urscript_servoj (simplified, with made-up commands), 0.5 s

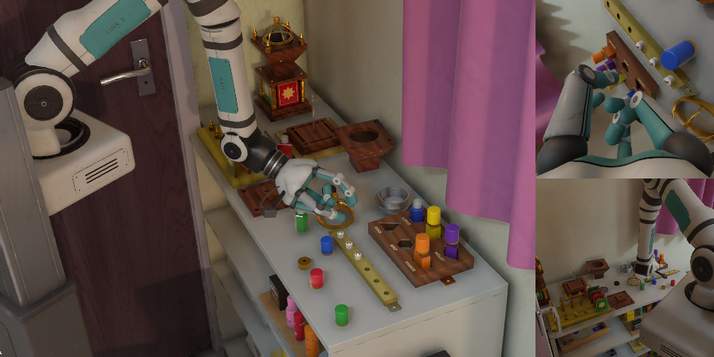R joints 25 52 124 48 -58 -111, 460 -365 94, 27 -83 -49, 86 44 -27, 31, tips 0 -27 146, -22 7 87, -9 -14 111, -16 22 147, -39 -13 146. Torso joints 766. Base. Camera -594 -1286 1115, 57 61 -55, 69 -72 -8
servoj([0.4444, 0.9072, 2.1712, 0.8377, -1.0120, -1.9334])
rq_move(205)
set_thumb([0.000, -0.027, 0.146])
set_index([-0.022, 0.007, 0.087])
set_middle([-0.009, -0.014, 0.111])
set_ring([-0.016, 0.022, 0.147])
set_little([-0.039, -0.013, 0.146])
set_torso([0.766])
set_base([0.000, 0.000, 0.0000])

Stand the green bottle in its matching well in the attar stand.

servoj([0.1530, 0.8956, 2.2721, 1.1212, -1.0886, -1.8563])
rq_move(202)
set_index([-0.020, 0.007, 0.093])
set_middle([-0.012, -0.016, 0.105])
